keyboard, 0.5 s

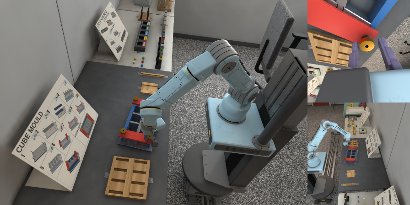R 49 832 585, 0 100 0, 87 0 49, 38. Base. Camera 928, 7 71 70, 100 -10 0

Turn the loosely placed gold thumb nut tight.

> d18 s8 q62
